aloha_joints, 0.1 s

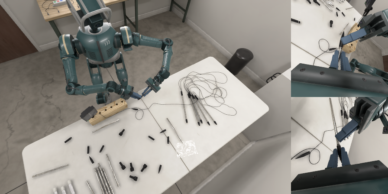R joints 66 5 -65 87 -121 48 -93, 510 195 906, 32 81 -49, 6 50 86, 12. L joints 73 72 -73 101 -53 55 -35, 488 240 894, 26 -76 -60, -81 -51 29, 8. Torso joints 266. Base. Camera 975 74 1770, -46 17 -87, 28 96 4
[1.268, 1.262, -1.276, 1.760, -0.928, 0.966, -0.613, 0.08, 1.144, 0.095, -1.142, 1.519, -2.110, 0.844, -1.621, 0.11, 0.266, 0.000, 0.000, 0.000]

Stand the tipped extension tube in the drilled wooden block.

[1.265, 1.250, -1.270, 1.750, -0.914, 0.962, -0.630, 0.01, 1.142, 0.086, -1.145, 1.509, -2.082, 0.840, -1.644, 0.00, 0.266, 0.000, 0.000, 0.000]
